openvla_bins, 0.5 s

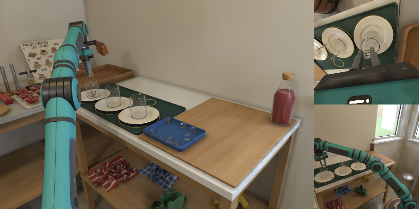R -375 -178 1308, 16 94 31, -69 -12 71, 21. Camera 500, -4 -92 -40

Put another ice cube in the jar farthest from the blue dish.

126 131 132 128 128 128 43
